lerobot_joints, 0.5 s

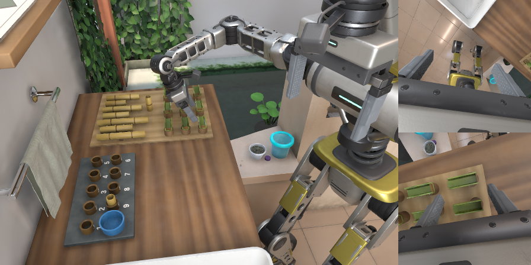R joints 60 89 -69 96 -77 103 -145, 278 -461 91, -39 20 -90, 44 90 0, 83. L joints 159 12 -133 68 -24 105 -143, 388 109 480, 0 0 -100, 0 -100 0, 110. Torso joints 392. Base. Camera 737 333 748, -40 -66 -64, -85 53 -2
{"right_j1.pos": 60.3, "right_j2.pos": 88.9, "right_j3.pos": -68.7, "right_j4.pos": 96.4, "right_j5.pos": -76.8, "right_j6.pos": 103.4, "right_j7.pos": -145.5, "right_grip.pos": 75, "left_j1.pos": 159.4, "left_j2.pos": 11.8, "left_j3.pos": -132.8, "left_j4.pos": 67.5, "left_j5.pos": -23.7, "left_j6.pos": 105.0, "left_j7.pos": -142.6, "left_grip.pos": 100, "t1.pos": 392.1, "forward.pos": 0.0, "left.pos": 0.0, "turn_left.pos": 0.0}

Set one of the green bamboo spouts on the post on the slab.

{"right_j1.pos": 58.8, "right_j2.pos": 88.8, "right_j3.pos": -69.8, "right_j4.pos": 95.6, "right_j5.pos": -76.0, "right_j6.pos": 102.6, "right_j7.pos": -146.3, "right_grip.pos": 75, "left_j1.pos": 159.4, "left_j2.pos": 11.8, "left_j3.pos": -132.8, "left_j4.pos": 67.5, "left_j5.pos": -23.7, "left_j6.pos": 105.0, "left_j7.pos": -142.6, "left_grip.pos": 100, "t1.pos": 392.0, "forward.pos": 0.0, "left.pos": 0.0, "turn_left.pos": 0.0}
